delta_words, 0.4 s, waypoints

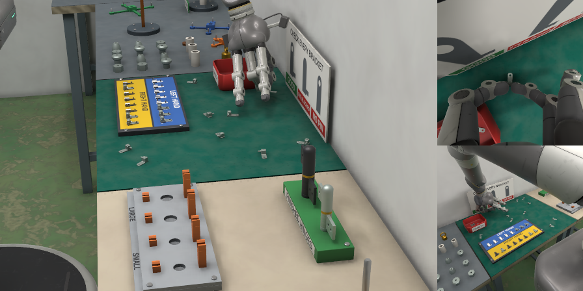R 104 635 1633, 31 93 -21, -34 -10 -94, 3, tips 0 -15 158, 30 112 167, 0 11 160, -30 118 163. Camera 1446, -1 43 90, 100 2 0

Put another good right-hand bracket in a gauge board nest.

R left 94 up 27 away 24 ccw 7 close 3t500502499i500505497m500497498r500499501
